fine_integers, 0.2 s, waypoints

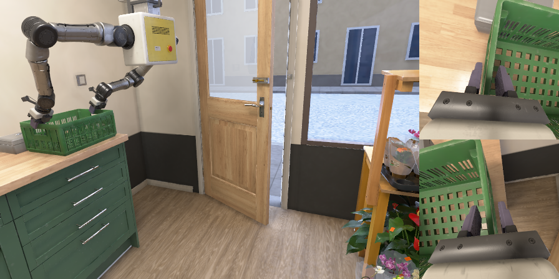R 365 195 1073, 64 9 -76, 14 -99 -1, 36. L 311 581 1076, 64 9 -77, 14 -99 0, 28. Base. Camera -1117 1273 1364, 48 -83 -30, -87 -49 -4
36496,19469,107323,-28947,-1968,-10617,3595,31094,58120,107633,-28994,-1955,-10522,2834,0,0,0

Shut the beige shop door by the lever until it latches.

36489,19442,107312,-28952,-1967,-10616,3595,31027,58110,107589,-28988,-1975,-10493,3595,-13,16,0
